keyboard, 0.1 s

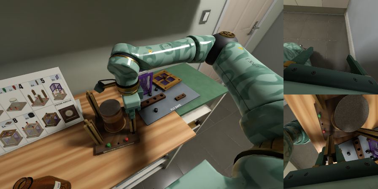R -41 342 251, 0 100 0, -30 1 95, 26. L -223 883 -387, 32 71 -63, -93 13 -34, 110. Base. Head -27 44. Camera 1351, 0 70 72, 100 0 0

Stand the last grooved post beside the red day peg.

R> f2 s1 x26
